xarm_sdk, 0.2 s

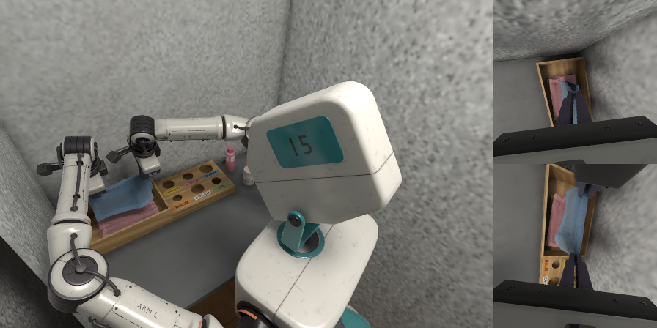R 621 16 1012, 39 -10 -91, 87 -28 41, 4. L 667 159 1013, 40 -9 -91, 86 -29 41, 8. Base. Camera -34 363 1666, 43 -61 -66, -79 -61 4
right.set_servo_cartesian([621.1, 15.9, 1011.8, 156.0, -1.4, 72.8])
right.set_gripper_position(29)
left.set_servo_cartesian([667.5, 159.1, 1012.7, 155.8, -2.4, 72.4])
left.set_gripper_position(52)
base.move(0.0, 0.0, 0.0)

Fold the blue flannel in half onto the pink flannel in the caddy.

right.set_servo_cartesian([636.7, 14.1, 999.5, 153.5, -1.2, 72.3])
right.set_gripper_position(0)
left.set_servo_cartesian([683.6, 159.3, 999.5, 153.8, -3.0, 72.5])
left.set_gripper_position(35)
